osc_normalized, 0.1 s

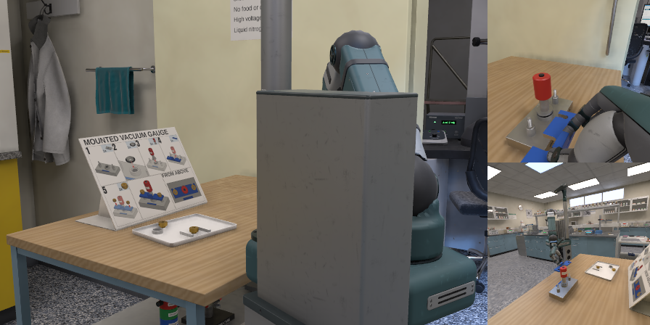R 362 644 106, -23 60 -76, 93 38 2, 11, tips 19 29 124, 15 65 125, 7 45 63. Base. Camera -615 -573 455, 54 83 -16, 84 -55 -1

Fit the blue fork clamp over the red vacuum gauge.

[0.036, -0.001, 0.005, 0.000, 0.000, -0.017, 1.00, 0.000, 0.000, 0.000, 0.000, 0.000, 0.000, 0.000, 0.000, 0.000, 0.000, 0.000, 0.001]
